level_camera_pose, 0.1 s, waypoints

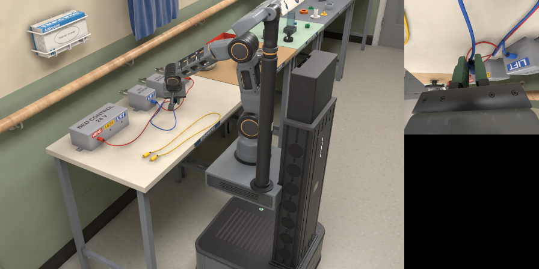R -143 965 1791, -3 89 46, -100 1 -7, 15. Base. Camera 1052, -1 54 84, 100 2 0
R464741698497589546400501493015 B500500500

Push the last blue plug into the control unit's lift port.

R442742677480591537413501451000
